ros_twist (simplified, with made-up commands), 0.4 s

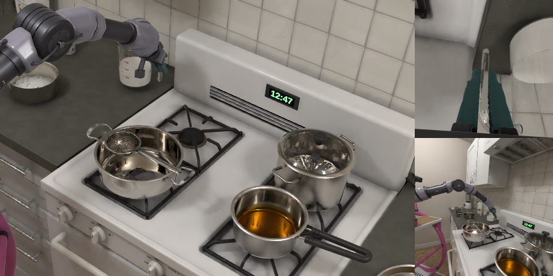R 864 536 96, 33 52 -79, -81 59 5, 10. Camera 621 -1203 1203, 18 77 -62, 98 -17 7

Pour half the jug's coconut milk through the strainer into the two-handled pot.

twist: {linear: {x: -0.001, y: 0.003, z: 0.001}, angular: {x: 0.00, y: 0.00, z: 0.00}}
gripper: {position: 0.000}
